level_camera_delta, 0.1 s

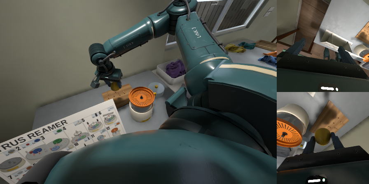R -132 358 373, 4 97 26, -98 -1 19, 52. L -552 132 64, 0 100 0, 74 0 67, 110. Base. Head -42 48. Camera 1384, 0 74 67, 100 0 0

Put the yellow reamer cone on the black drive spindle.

R542485493500520499490 L500500500 B500500500
